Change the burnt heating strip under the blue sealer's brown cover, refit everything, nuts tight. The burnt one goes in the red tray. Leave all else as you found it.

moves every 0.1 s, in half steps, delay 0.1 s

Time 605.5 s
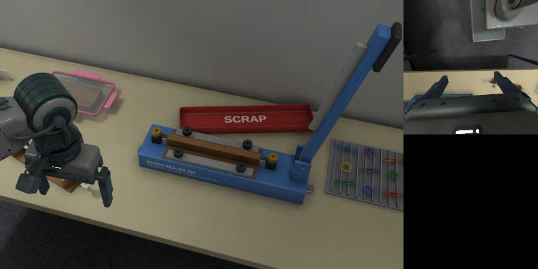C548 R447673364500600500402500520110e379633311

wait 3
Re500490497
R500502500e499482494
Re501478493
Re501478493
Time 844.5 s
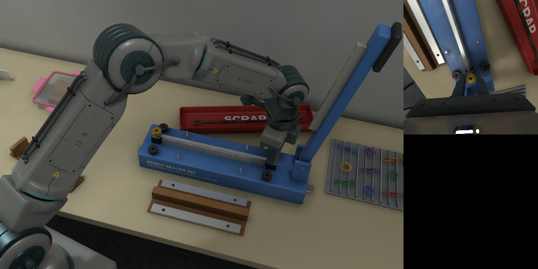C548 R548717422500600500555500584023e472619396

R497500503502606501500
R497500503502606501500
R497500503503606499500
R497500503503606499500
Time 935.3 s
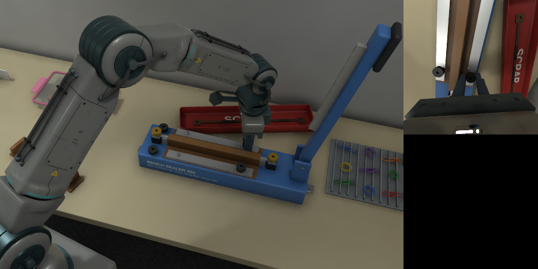C548 R533721436500600500509500600023e468616396

R502500501503612499500
R500500500501612498500
R500500500501612498500
R500500500501612498500
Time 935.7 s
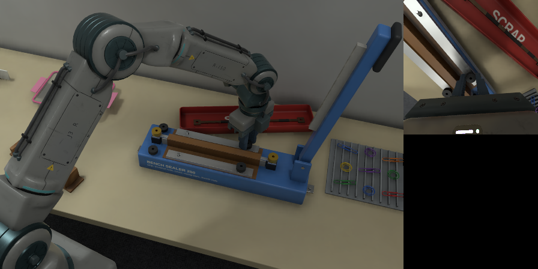C548 R533721436500600500579501561023e464618402

R500500500501614498500
R500500500501614498500
R500500500501612498500
R500500500501612498500
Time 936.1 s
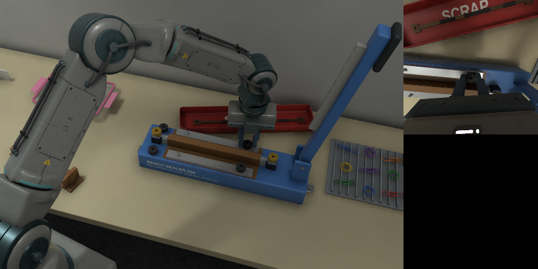C548 R533721436499600500598501482023e460621408

R500500500501588498500
R500500500500546500500
hold
R498500499
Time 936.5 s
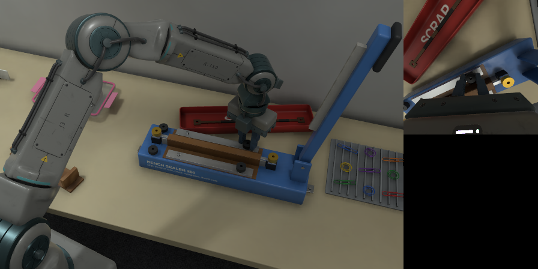C548 R534721436500600500579500438023e457624412

hold
R498500499500518500500
R498500499500546500500
R498500499500552500500
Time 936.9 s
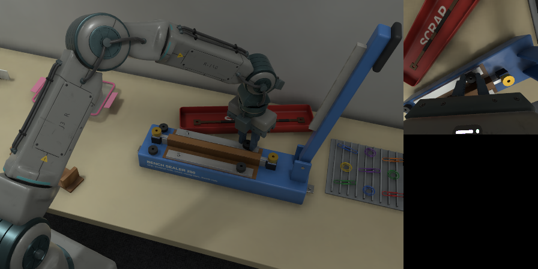C548 R533721436500600500573500432024e457624413

R499500502500530500500
hold
hold
R500500500500500500510
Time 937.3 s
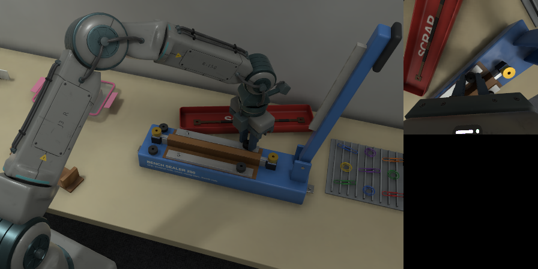C548 R533721436500600500559500419024e456625414

R500500500500500500506
hold
hold
R500496500
R500482500
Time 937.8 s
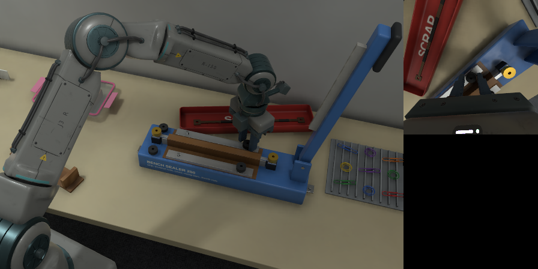C548 R533721436500600500559500419030e456626414

R498464499500496500500
R493458501500474500500
R483462503500448500500
R475478506500422500500
